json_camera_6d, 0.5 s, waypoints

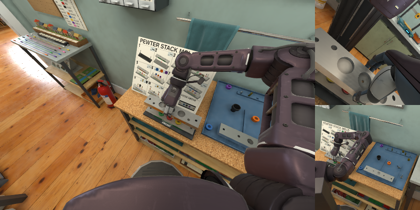R 63 20 474, -1 56 83, -50 71 -49, 50, tips 13 6 105, 20 69 105, 5 69 105, -9 36 47, -18 35 43. Base. Camera 510, 0 -57 -82
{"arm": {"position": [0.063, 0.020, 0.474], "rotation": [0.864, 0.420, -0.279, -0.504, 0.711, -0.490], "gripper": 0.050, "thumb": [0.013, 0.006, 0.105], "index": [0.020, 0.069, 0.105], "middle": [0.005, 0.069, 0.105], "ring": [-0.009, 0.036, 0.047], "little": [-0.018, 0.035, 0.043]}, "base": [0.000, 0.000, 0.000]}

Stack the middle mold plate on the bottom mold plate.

{"arm": {"position": [0.062, 0.027, 0.482], "rotation": [0.864, 0.418, -0.279, -0.503, 0.710, -0.492], "gripper": 0.035, "thumb": [0.014, 0.037, 0.099], "index": [0.019, 0.054, 0.103], "middle": [0.005, 0.052, 0.101], "ring": [-0.009, 0.036, 0.047], "little": [-0.018, 0.035, 0.043]}, "base": [0.000, 0.000, 0.000]}
